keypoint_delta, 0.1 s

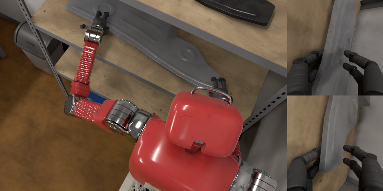R 405 1258 607, 4 56 83, 2 -83 56, 40, tips 18 -29 147, 18 27 147, -18 27 147, -18 -27 147. L -152 1257 972, 10 56 82, 7 -83 55, 40, tips 18 28 147, 18 -28 147, -18 -28 147, -18 28 147. Camera 2461, 4 92 40, 100 -5 0

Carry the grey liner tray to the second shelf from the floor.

R499501499502495504501502498t500504500i500496500m500496500r500504500 L499502498501499500502493506t500496500i500503500m500503500r500496500
